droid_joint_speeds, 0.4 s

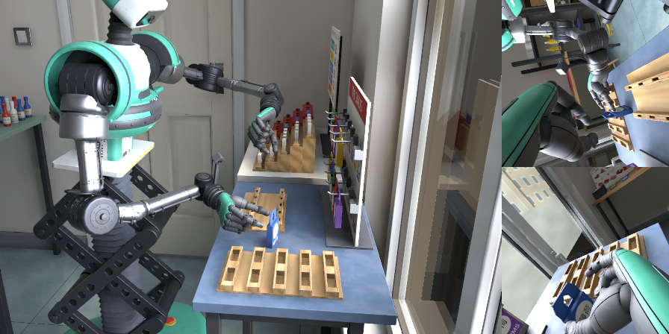R joints 5 16 -51 105 108 97 -12, 435 -152 68, 96 -13 -25, -11 -99 8, 47, tips 15 4 124, 15 89 126, 6 43 74, -10 40 66, -21 39 59. L joints 61 62 -66 109 131 -57 -141, 439 77 181, 48 -67 -57, 82 58 2, 4, tips 15 -33 124, 16 -61 126, 7 -43 74, -10 -41 66, -21 -39 60. Torso joints 255. Base. Camera 528 -1213 583, -11 94 -33, 99 11 0

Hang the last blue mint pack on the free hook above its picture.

[-0.05, -0.32, 0.13, -0.19, -0.12, 0.07, 0.14, 0.51, 0.000, 0.000, 0.000, 0.000, 0.000, 0.000, 0.000, 0.000, 0.000, 0.000, 0.000, 0.000, 0.000, 0.000, 0.000, 0.00, 0.00, 0.00, 0.00, 0.00, 0.00, 0.00, 0.95, 0.000, 0.000, 0.000, 0.000, 0.000, 0.000, 0.000, 0.000, 0.000, 0.000, 0.000, 0.000, 0.000, 0.000, 0.000, 0.000, 0.000, 0.000, 0.000]
